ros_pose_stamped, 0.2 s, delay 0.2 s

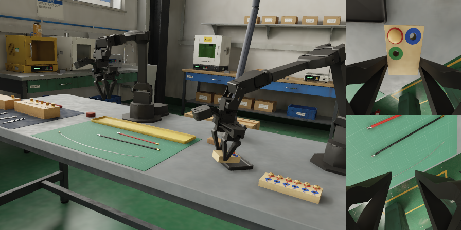R 456 -320 1001, 12 20 -97, 28 93 22, 38. L 451 173 896, 5 -9 -99, 67 75 -4, 44. Camera 1227 511 1201, -81 -54 -23, -57 82 6
right_pose: {position: {x: 0.4562, y: -0.3198, z: 1.0013}, orientation: {x: 0.147, y: 0.982, z: 0.106, w: 0.046}}
right_gripper: {position: 0.0380}
left_pose: {position: {x: 0.4511, y: 0.1734, z: 0.8959}, orientation: {x: 0.355, y: 0.933, z: -0.036, w: 0.039}}
left_gripper: {position: 0.0441}

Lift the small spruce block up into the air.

right_pose: {position: {x: 0.4671, y: -0.2396, z: 0.9981}, orientation: {x: 0.234, y: 0.954, z: 0.183, w: 0.031}}
left_pose: {position: {x: 0.4493, y: 0.1642, z: 0.9076}, orientation: {x: 0.221, y: 0.972, z: -0.064, w: 0.052}}
left_gripper: {position: 0.0341}
